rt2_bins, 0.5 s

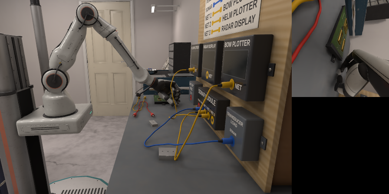R 700 122 860, 63 -42 -65, 54 84 -2, 5, tips 24 47 154, 26 82 157, 9 64 89, -14 60 80, -31 59 73. Base. Camera 448 -959 1175, 5 97 -23, 100 -5 -1

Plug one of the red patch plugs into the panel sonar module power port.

0 129 130 125 128 128 179 255 128 128 128 128 128 128 128 128 128 128 128 128 128 128 128 128 128 128
